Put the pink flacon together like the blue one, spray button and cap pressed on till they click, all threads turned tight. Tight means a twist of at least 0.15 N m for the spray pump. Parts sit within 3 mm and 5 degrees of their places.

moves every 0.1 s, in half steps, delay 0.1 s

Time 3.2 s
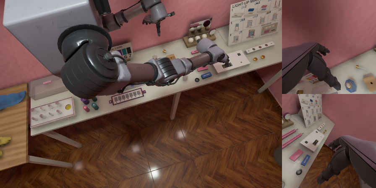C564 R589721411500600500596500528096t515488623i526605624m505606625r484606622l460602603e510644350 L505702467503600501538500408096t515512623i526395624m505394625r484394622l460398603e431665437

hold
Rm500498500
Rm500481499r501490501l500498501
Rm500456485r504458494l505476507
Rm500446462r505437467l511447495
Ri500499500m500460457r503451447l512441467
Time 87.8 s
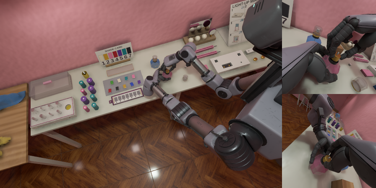C564 R525763428489599499401489490020t514529624i522565625m505564625r489540562l473538556e603735373 L525776428583547529533500406061t515491624i524415626m505415625r488457555l472460551e536718334

Rt500499500m500501500 Li500510499m499512497
Rt500497500i500504500m500504500 Li500510499m499512498
R500500500502492499500t500496500i500503500 Li500510499m499512497
R498500501501460497500t500498500m500503500r500500501l500500501 Li500510500m499512498
R499500503499426498500t501499501i500501500m500502500r500500502l500500502 Lt503478498i500510500m499512498
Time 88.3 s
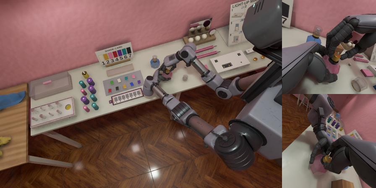C564 R525763428489599499401489487026t514526623i522568625m505567625r489540563l473538556e603734374 L525776428583547529533500406061t515492624i524415626m505416625r488457555l472460551e536718334

R499498507500410500500t501499501i500501500r500500502l500500503 Li501510500m499512498
R501498506500404500500t501500501i500499500m500499500r500500502 Li501509500m499512498
R499498503498402501500t501504500i500496500m500496500 Li501510499m499512498
R499498503498408501500t500505500 Lt502477497i500510499m499512498
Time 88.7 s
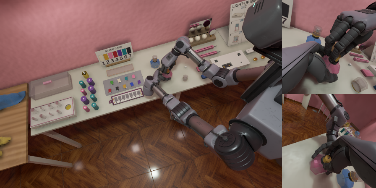C564 R525764428493600494432491428028t515525624i522568625m505568625r489540565l473538559e594721394 L525776428583547529533500406061t516492624i524415626m505416625r488457555l472460551e536718334

R498498501498440501500t500505500i500496500m500496500r500500501 Li501510499m499512498
R500498500500480500500i500499500m500499500 Li501509500m499511498
R503502497500530500500t501511497i500495499m500496499r500500498l500500499 Li501509500m499511498
R503502497500572500500t502520493i499491497m500492497r500500497l500500497 Lt502478498i501509500m499511498
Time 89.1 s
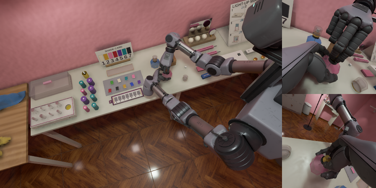C564 R525763429496599491461490409021t515529625i522565625m505564625r489540566l473538559e588713399 L525776428583547529533500406061t515492624i524416625m505416625r488457555l472460551e536718334

R503502497499592498500r500500497 Li501509500m499511498
R500500496500594500500t503517495i499490497m500492497r500500497l500500498 Li501509500m499511498
R498500496501596502500t503515496i499491498r500500497l500500498 Li501509500m499511498
R498500496499590503500t502511497i499493498m500495498r500500498 Lt502477498i501509500m499511498
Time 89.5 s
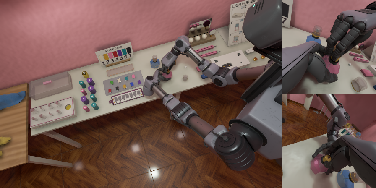C564 R525763428491600496412491453017t514531624i522564625m505563625r489540562l473538556e601731382 L525776428583547529533500406061t515492624i524416626m505416625r488457555l472460551e536718334

R499500498498562501500t500504499i500498500m500499500r500500501l500501500 Li501510499m499512498
R500500500500530500500t500501500i500501500m500501500r500500502l500500501 Li501510499m499512498
Rt500500499i500501500m500501500 Li501510499m499512498
R498500501502496499500i500501500m500501500 Lt502476497i501509500m499512498
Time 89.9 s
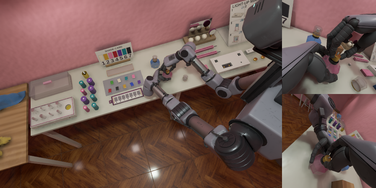C564 R525763428490599499401490488020t514529624i522565625m505564625r489540562l473538556e603734374 L525776428583547529533500406061t515492624i524416625m505416625r488457555l472460551e536718334

R498500501500462500500t500500499i500501500m500501500 Li501509500m499512498
R499500503500426500500t500498500i500503500m500503500 Li501509500m499512498
R501498506500410500500t501498500m500503500 Li501510500m499512498
R498498505500406500500t501498501i500498500m500499500r500500504l500500504 Li501510500m499512498
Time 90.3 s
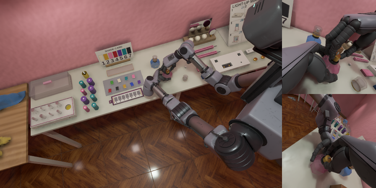C564 R525764428491600497408490463023t514528623i522566625m505566625r489540563l473538556e602732382 L525776428583547529533500406061t515492624i524415626m505416625r488457555l472460551e536718334

R499498503498406501500t501501500i500498500m500499500r500500503 Li501510500m499512498
R499498503498408501500t501510498i500495499m500495499r500500501l500500501 Li501510500m499512498
R499498503498438501500t500502500i500498500m500499500r500500501l500500501 Li501510500m499512498
R499498498500478500500t500499500i500499500 Li501510500m499512498
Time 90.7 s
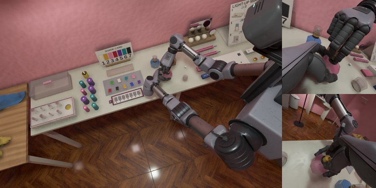C564 R525764429495599491457490410020t515530623i522565625m505565625r489540565l473538559e588713399 L525776428583547529533500406061t515492624i524415626m505416625r488457555l472460551e536718334

R501500497500530500500t501509498i500495499m500496499r500500499l500500499 Li501510499m499512497
R503502497500572500500t502519494i499490497m500492497r500500497l500500497 Li501510499m499512497
R503502497500592500500t502523492i499489496m500490496 Li501510499m499512497
R501500497500596500500t502519493m500492496r500500497l500500498 Li501510499m499512498
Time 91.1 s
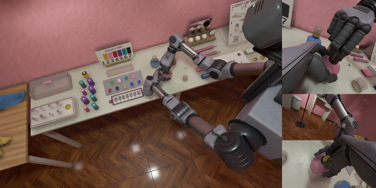C564 R525764428493600493433490426017t514531623i522563625m505563624r489540564l473538557e597725391 L525776428583547529533500406061t515492624i524415626m505416625r488457555l472460551e536718334

R498500496500596500500t503519494i499489497m500491497r500500497l500500498 Lt502477497i501510499m499512498
R499500498501590502500t502514496i499492498m500493498r500500498 Li501510500m499512498
R499500498501562502500t501505499i500497499m500498499r500500501l500500501 Lt502478498i501510500m499512498
R500500500500528500500t500500499i500501500m500501500r500500502 Li501510500m499512498
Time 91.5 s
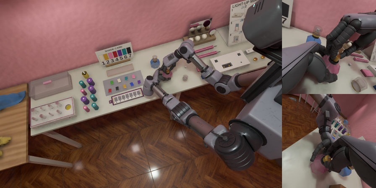C564 R525764428490599498402490482017t514531623i522563625m505563625r489540561l473538555e603734375 L525776428583547529533500406061t515491624i524415625m505415625r488457555l472460551e536718334

R499500503t501500500 Lt502479498i501510500m499512498
R499500503502496499500t501500500i500501500m500501500 Lt502478498i501510500m499512498
R500500500500462500500t501500500i500501500 Li501510500m499512498
R501500502500426500500t500498500i500503500m500503500 Lt502477497i501510499m499512498
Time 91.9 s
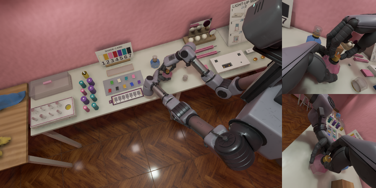C564 R525763428490599499401490487021t514529624i522564625m505564625r489540563l473538557e603734374 L525776428583547529533500406061t515492624i524415626m505416625r488457555l472460551e536718334

R499498507500406500500 Li501510499m499512498
R498498505500404500500t501498501i500499501m500499501r500500503l500500503 Li501510499m499512498
R498498501498404501500t501502500i500499500m500499500 Li501510500m499512498
R498500501498410501500t502514497i499493498m500494498r500500501l500501500 Li501510500m499512498
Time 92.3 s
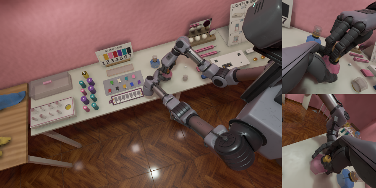C564 R525764428493600493432491427024t515526624i522566626m505566625r489540564l473538559e594721394 L525776428583547529533500406061t515492624i524415625m505416625r488457555l472460551e536718334

R498498501498440501500t500502500i500497500m500498500r500500501l500500501 Lt502478498i501509500m499512498
R500496500500480500500t500502500i500498500m500499500l500499500 Li501509500m499512498
R501500497500530500500t500511497i500494498m500495498r500500498l500500499 Li501509500m499512498
R501502497500572500500t502522493i499490496m500491496r500500497l500500497 Li501510499m499512498
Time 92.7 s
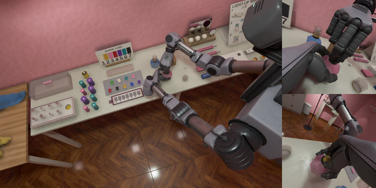C564 R525763428496599491459490410020t515529624i522564625m505564625r489540566l473538559e590716398 L525776428583547529533500406061t515492624i524415626m505416625r488457555l472460551e536718334

R503502497500592500500t502519494i499492497m500493497r500500497 Lt502477497i501510499m499512498
R501500497500596500500i499491498m500492498r500500497l500500498 Li501510499m499512498
R499500498500594500500t502516495i499492498m500493498r500500497l500500498 Li501510500m499512498
R499500498500592500500t502512496i500494498m500495498r500500498 Lt502478498i501510500m499512498
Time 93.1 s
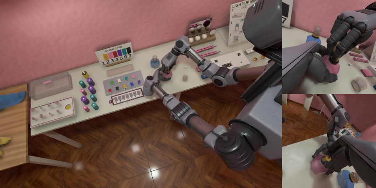C564 R525764428492600495412490453017t515531624i522563625m505563625r489540562l473538556e601731383 L525776428583547529533500406061t515491624i524415625m505415625r488457555l472460551e536718334

R499500498501562502500t501504499i500498499m500498499r500500501l500500501 Li501510500m499512498
R498500501501528502500t500499500i500501500m500500499r500500502 Lt502479498i501510500m499512498
Rm500501500 Lt502478498i501510500m499512498
R499500503502496499500i500501500m500501500 Li501510500m499512498
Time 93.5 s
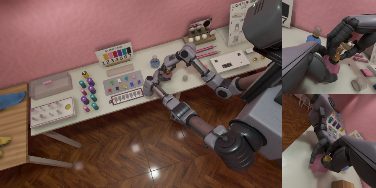C564 R525764428490599499401489488019t515529624i522564625m505563624r489540562l473538556e603734374 L525776428583547529533500406061t515492624i524415626m505415625r488457555l472460551e536718334

R500500500502462499500t500500499i500501500m500501500 Lt502477497i501510499m499512498
R500500500500426500500t500498500i500503500m500503500 Li501510499m499512498
R500498504500408500500t500497500m500503500 Li501510499m499512498
R498498505500404500500t500498501i500499500m500499501r500500504l500500503 Li501510500m499512498
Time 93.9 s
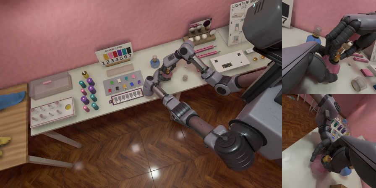C564 R525764428491600497407490463022t515528624i522565625m505565624r489540562l473538557e602732381 L525776428583547529533500406061t515492624i524415625m505415625r488457555l472460551e536718334

R499498503498402501500t501503500i500499500m500499500 Lt502478498i501510500m499512498
R499498503497408499500t501514497i500494499m500495498r500500501l500500501 Li501510500m499512498
R499498503500438500500t500502500i500499500m500498500r500500501l500500501 Li501510500m499512498
R498498501500478500500t500502500i500499500m500499500 Li501510500m499512498
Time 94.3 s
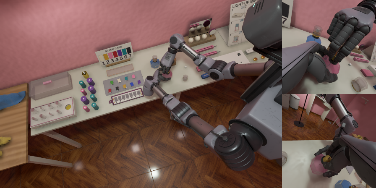C564 R525764429496599491457490410019t515530624i522565625m505564624r489540565l473538559e588714399 L525776428583547529533500406061t515492624i524415626m505416625r488457555l472460551e536718334

R501500497500530500500t501512497i500494499m500495499r500500498l500500498 Lt502477497i501510499m499512498
R503500497500572500500t502522492i499490496m500491496 Li501510499m499512498
R505502496500592500500t502520493i499490497r500500497 Li501510499m499512498
R500502496498596501500t502518494i499490497m500491497r500500497l500500498 Li501510500m499512498
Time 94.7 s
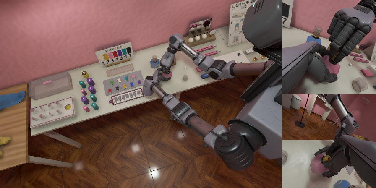C564 R525764428493600493433490426017t515532623i522564625m505563624r489540564l473538557e597725391 L525776428583547529533500406061t515492624i524416625m505416625r488457555l472460551e536718334

R498500496498596501500t502517495r500500497l500500498 Li501509500m499512498
R498500496500590500500t502513496i499493498m500494498 Lt502478498i501509500m499511498
R499500498500562500500t501505499i500498499m500498499r500500501l500500501 Li501509500m499512498
R498500501501526502500t500501500i500501500m500501500r500500502 Li501510500m499512498
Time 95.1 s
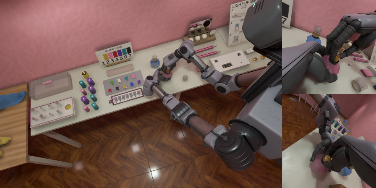C564 R525764428490600497403490477017t515531624i522563625m505563625r489540561l473538556e603733377 L525776428583547529533500406061t515492624i524415626m505416625r488457555l472460551e536718334

R499500503502510499500t500500499i500501500 Li501510500m499512498
Rt500500499i500501500m500501500 Lt502477497i501510499m499512498
R500500500500500500500t500500499i500501500 Li501510499m499512498
Rt500498500i500503500m500503499 Li501510499m499512498
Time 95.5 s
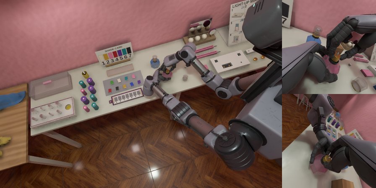C564 R525764428490600499401490490021t514529624i522565625m505565625r489540562l473538557e603734373 L525776428583547529533500406061t515492624i524415626m505416625r488457555l472460551e536718334

R498500501t500497500 Li501510500m499512498
R498500501500494500500t500498500 Lt502478498i501509500m499511498
R500500500500460500500t500498501m500502501r500500501l500500501 Li501509500m499511498
R501500502500426500500t501498501i500501500r500500502l500500502 Li501509500m499511498
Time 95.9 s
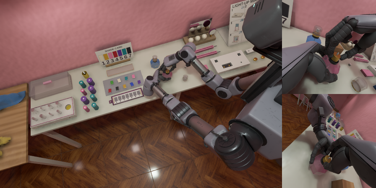C564 R525764428490599498402490485026t514526623i522568625m505568624r489540562l473538557e603734377 L525776428583547529533500406061t515492624i524415626m505416625r488457555l472460551e536718334

R499498507500408500500m500502501r500500503 Li501510500m499512498
R498498505500404500500t500501500i500499500m500499500r500500503l500500502 Lt502477497i501510499m499512498
R499498503500404500500t500505500i500496500m500496500 Li501510499m499512498
R498498501498412501500 Li501510499m499512498
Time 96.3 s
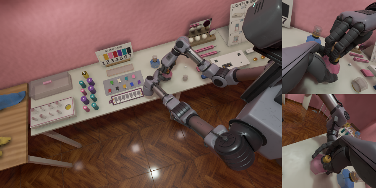C564 R525764428493600493432490427028t515525624i522568625m505568625r489540566l473538559e594721394 L525776428583547529533500406061t515492624i524416626m505416625r488457555l472460551e536718334

R498498501498442501500t500504500i500496500m500496500 Li501509500m499512498
R500498500i500499500m500499500 Lt502478498i501509500m499511498
R501500497500530500500t501511497i500496499m500496498r500500498l500500498 Li501509500m499511498
R501500497500572500500t502519494i499492498m500493497r500500497 Li501509500m499511498
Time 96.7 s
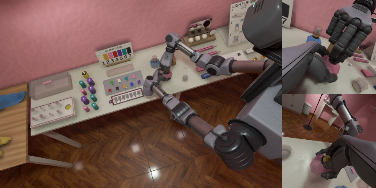C564 R525763429495599491459490409021t515529625i522565625m505564625r489540566l473538560e590716398 L525776428583547529533500406061t515492624i524415626m505416625r488457555l472460551e536718334

R505502496500592500500t502519494m500493497r500500497l500500497 Li501509500m499511498
R503500497500598500500i499491497m500492497r500500497 Li501509500m499511498
R498500496500596500500t503516495r500500497l500500498 Lt502477497i501510499m499512498
R497500497500590500500t502512496i500494498m500494498r500500498 Li501510499m499512498
